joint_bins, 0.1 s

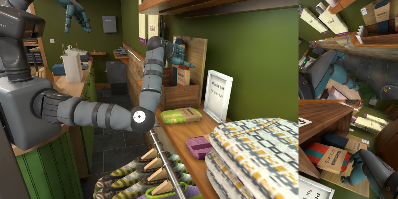R joints 70 72 -22 98 62 -72 -57, 513 -446 195, 65 -64 -41, 71 71 1, 31, tips 16 10 124, 15 70 126, 6 43 74, -10 40 66, -21 39 60. L joints 163 5 -97 55 122 -107 52, 324 -8 337, 0 0 -100, -100 0 0, 96, tips 15 12 123, 21 -106 124, 4 -106 125, -13 -107 122, -28 -104 102. Torso joints 848. Camera -223 -701 348, 79 48 -38, 52 -85 -1

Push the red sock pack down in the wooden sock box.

128 128 128 127 129 128 127 68 128 128 128 128 128 128 128 128 128 128 128 128 128 128 128 128 128 128 128 128 128 128 255 128 128 128 128 128 128 128 128 128 128 128 128 128 128 128 128
